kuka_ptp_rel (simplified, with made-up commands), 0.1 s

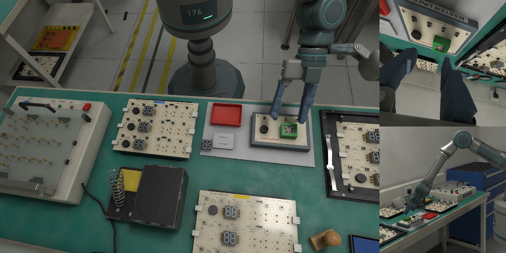R joints -23 51 93 93 -26 -62, 735 176 99, 63 -21 -75, 30 95 -2, 54. Torso joints 223. Camera 1005 -80 670, -47 -5 -88, 15 98 -13

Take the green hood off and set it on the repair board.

PTP_REL {A1 0.01, A2 2.20, A3 -2.37, A4 0.41, A5 -0.01, A6 -0.47}
